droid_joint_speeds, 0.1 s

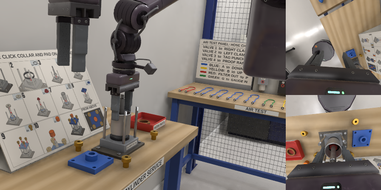R joints 104 15 -124 93 -60 11 -14, 480 -64 108, 0 -2 -100, -2 100 -2, 56. L joints 147 61 -132 127 -83 25 29, 378 276 292, 0 0 -100, 88 -48 0, 62. Torso joints 787. Base. Camera 27 678 358, 45 -87 -21, -88 -48 8

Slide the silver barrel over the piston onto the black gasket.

[-0.04, -0.04, 0.00, -0.03, 0.01, -0.02, 0.02, 0.58, 0.00, 0.00, 0.00, 0.00, 0.00, 0.00, 0.00, 0.44, 0.000, 0.000, 0.000, 0.00]
